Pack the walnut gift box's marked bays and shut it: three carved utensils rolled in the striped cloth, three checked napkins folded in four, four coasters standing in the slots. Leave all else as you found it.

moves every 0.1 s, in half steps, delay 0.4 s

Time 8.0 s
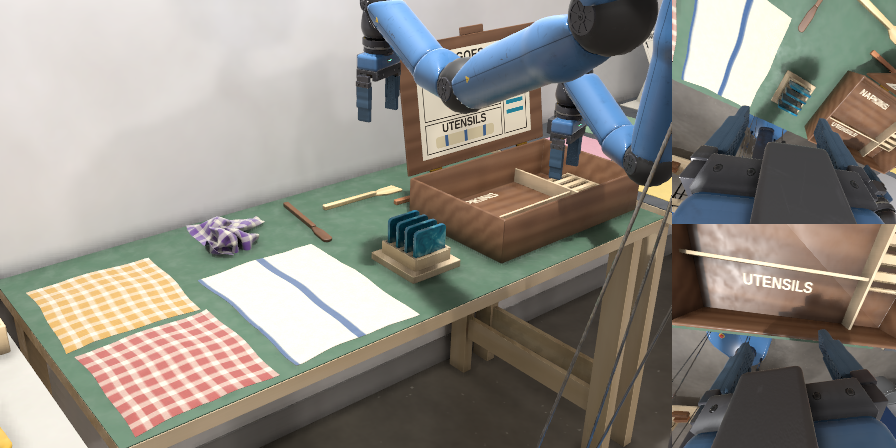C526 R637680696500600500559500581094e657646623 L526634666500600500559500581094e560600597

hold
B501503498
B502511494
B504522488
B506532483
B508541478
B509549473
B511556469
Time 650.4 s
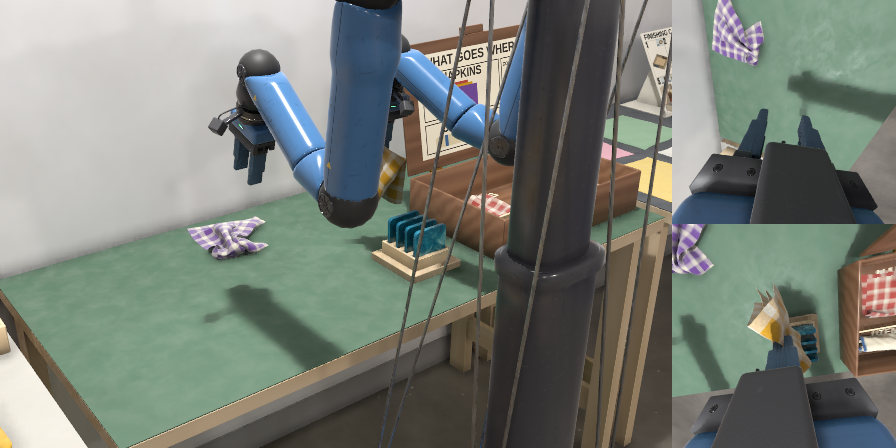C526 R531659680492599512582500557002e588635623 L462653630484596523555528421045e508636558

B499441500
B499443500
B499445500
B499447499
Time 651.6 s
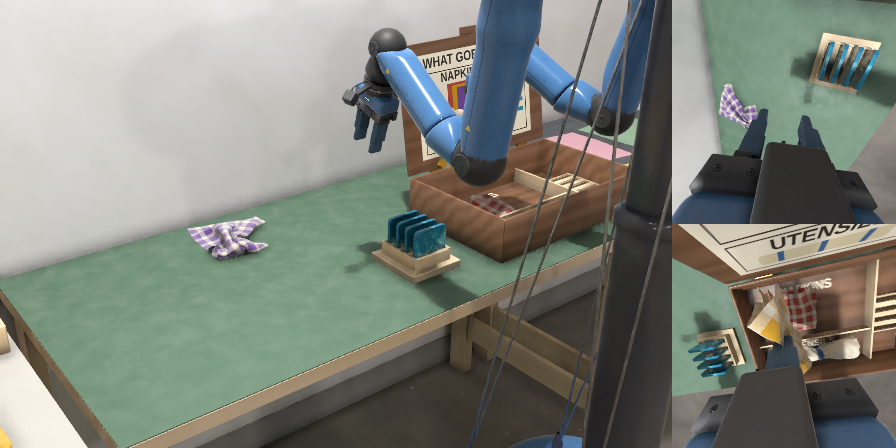C526 R592659721492599512582500557002e649635665 L522653672484596523555528421045e569636600

R499498497 B500480500
B500485500
B500490500
B500494500
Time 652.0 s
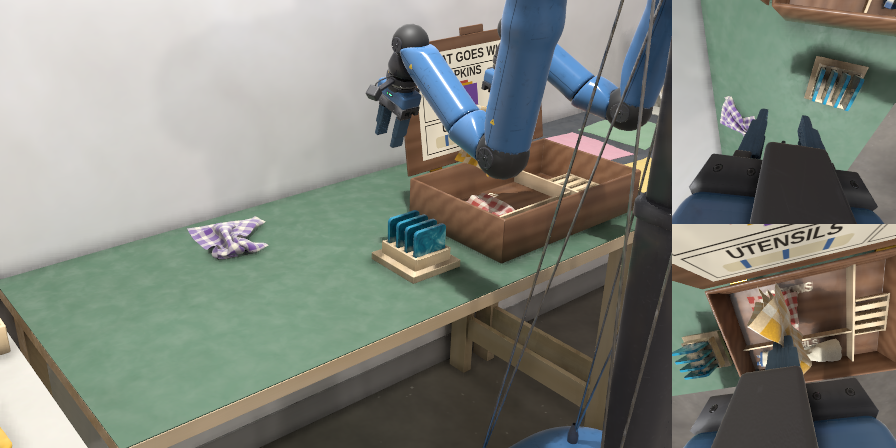C526 R603659729491599512582500557002e661635673 L534653680484596523555528421045e581636608

hold
hold
hold
hold
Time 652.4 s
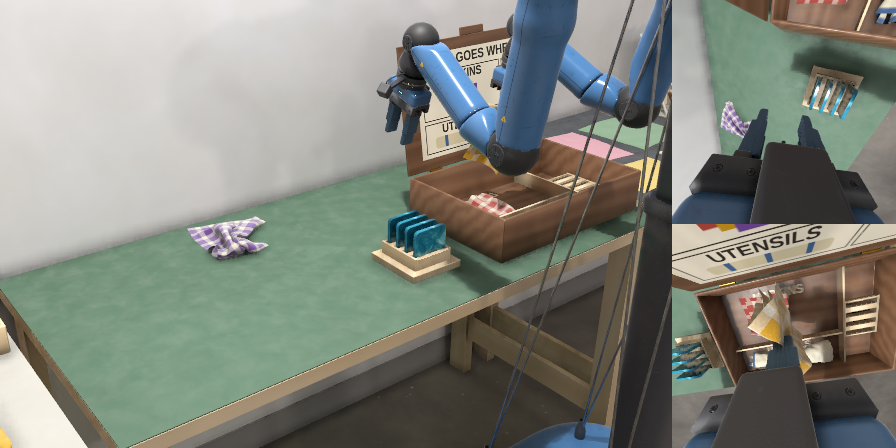C526 R608659733491599512582500557002e667635677 L539653684484596523555528421045e587636612

hold
hold
hold
hold
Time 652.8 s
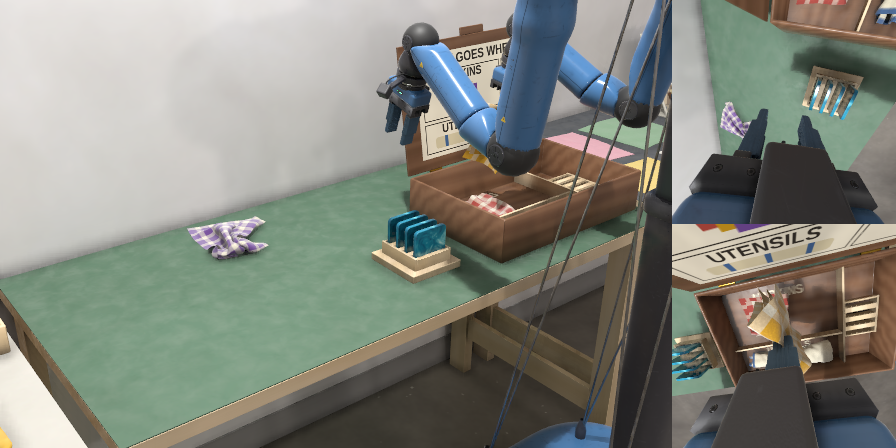C526 R608659733492599513582500557002e667635678 L539653683484596523555528421045e587636613

hold
hold
hold
hold
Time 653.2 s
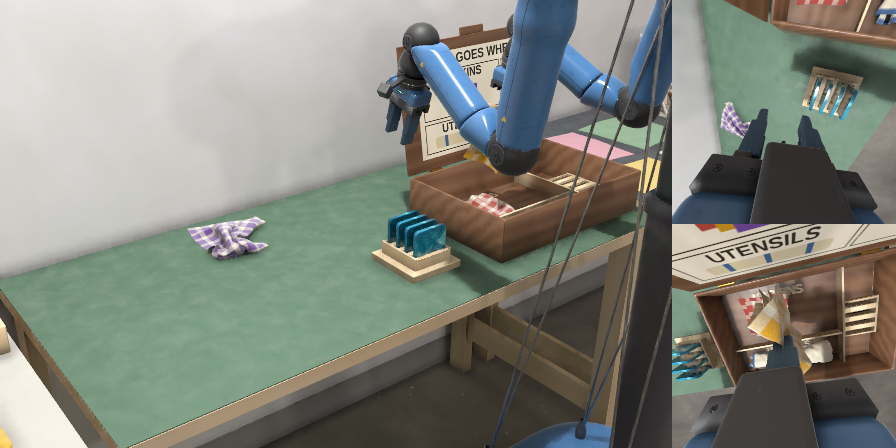C526 R608659733492599512582500557002e667635678 L539653684484596523555528421045e587636613

hold
R500504500
R497512501498500499500
R496522501497500497500
R495532503495500496500
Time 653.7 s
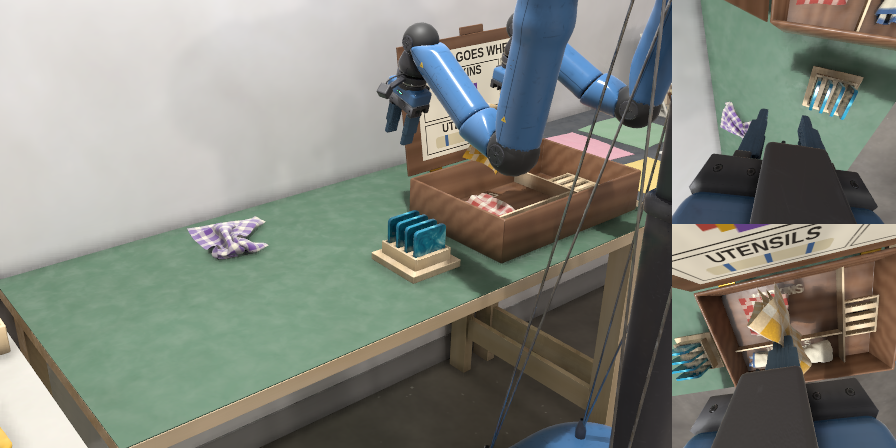C526 R608659733492599513582500557002e667635678 L539653684484596523555528421045e587636613

R494540505493498496500
R494544505493498496500
R497546501495500496500
R500548500497500497500
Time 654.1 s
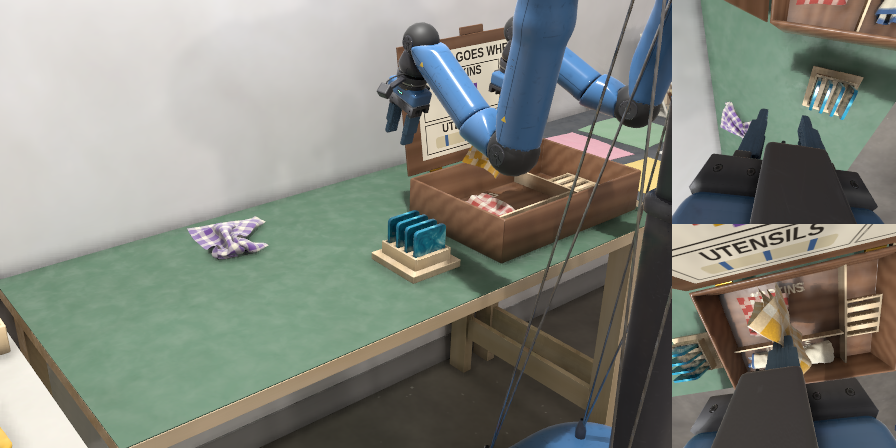C526 R607663733493599511582499557002e667635678 L539653683484596523555528421045e587636613

R501548498497500497500
R501546498495500496500
R500546500494500498500
R499546502496500499500
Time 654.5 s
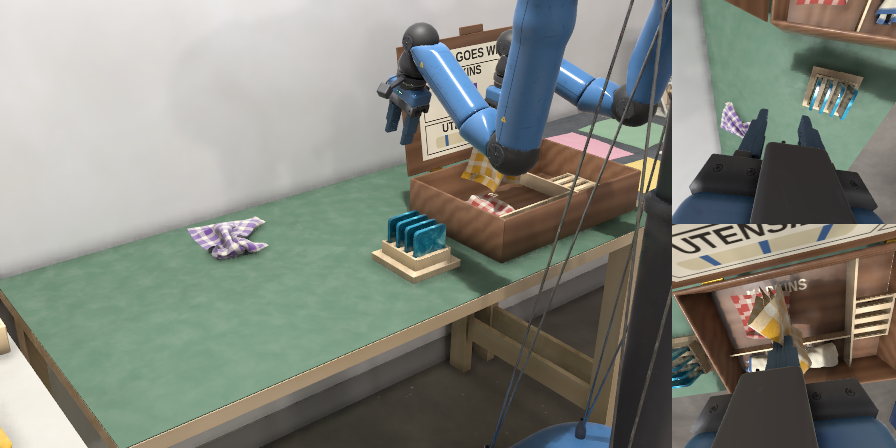C526 R606673734496600506582500558002e666634679 L539653684484596523555528421045e587636613

R505544504496500499500
R512540508493500502500
R519534512491500508500
R524530516492500512500
